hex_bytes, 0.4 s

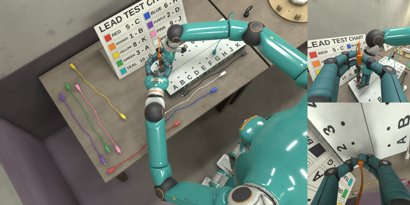R 30 1275 607, -22 96 -14, 29 -8 -96, 2, tips 0 -9 144, 12 6 145, -12 13 146. L 14 1070 542, 8 14 99, 100 0 -8, 8, tips 0 14 144, 12 -12 146, -12 -11 147. Base. Camera 1351, 0 95 32, 100 0 0

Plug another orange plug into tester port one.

7EB8067AB800800800FFF800800800800800800800800800800800800800800800FFF800800800800800800800800800800800800
